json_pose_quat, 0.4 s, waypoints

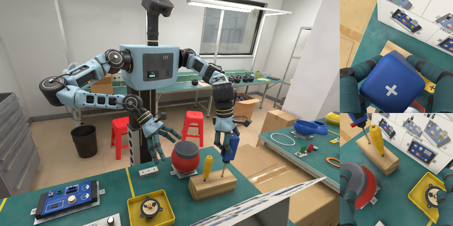R 492 -190 218, 63 34 -70, 48 -88 0, 112, tips 19 -71 128, 19 72 128, -19 72 128, -19 -72 128. L 619 2 227, 26 9 -96, 21 -98 -3, 29, tips 20 21 129, 19 -24 130, -19 -15 129, -19 12 127. Base. Camera 897 -499 614, -72 54 -43, 58 81 4
{"right": {"position": [0.492, -0.190, 0.218], "rotation": [0.098, -0.894, -0.226, -0.374], "gripper": 0.112, "thumb": [0.019, -0.071, 0.128], "index": [0.019, 0.072, 0.128], "middle": [-0.019, 0.072, 0.128], "ring": [-0.019, -0.072, 0.128]}, "left": {"position": [0.619, 0.002, 0.227], "rotation": [0.031, -0.985, -0.103, -0.134], "gripper": 0.029, "thumb": [0.020, 0.021, 0.129], "index": [0.019, -0.024, 0.130], "middle": [-0.019, -0.015, 0.129], "ring": [-0.019, 0.012, 0.127]}, "base": [0.000, 0.000, 0.000]}

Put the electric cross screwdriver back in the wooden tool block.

{"right": {"position": [0.495, -0.202, 0.220], "rotation": [0.109, -0.875, -0.235, -0.408], "middle": [-0.019, 0.071, 0.128]}, "left": {"position": [0.620, 0.004, 0.224], "rotation": [0.030, -0.985, -0.103, -0.136], "gripper": 0.015, "thumb": [0.018, -0.001, 0.120], "index": [0.019, 0.012, 0.113], "middle": [-0.017, 0.012, 0.113], "ring": [-0.019, -0.010, 0.115]}}
